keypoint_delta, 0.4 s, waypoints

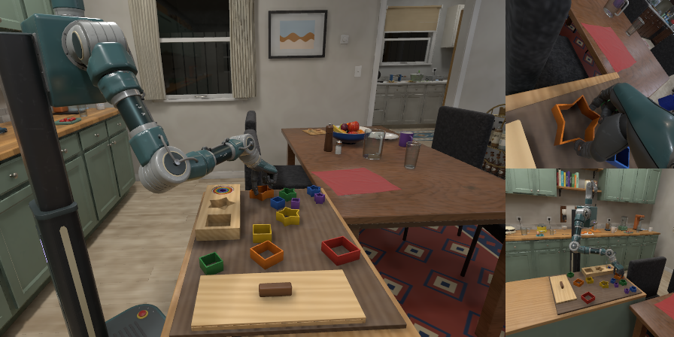R 33 445 1006, 1 100 0, 78 0 62, 34, tips 15 13 124, 15 81 125, 7 44 70, -10 40 62, -21 40 56. Base. Camera 492, -1 34 94, 100 2 0

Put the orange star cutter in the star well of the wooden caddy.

R496463497513500509489500490t501512499i501488499m500500496r500501496l500500497 B500500500
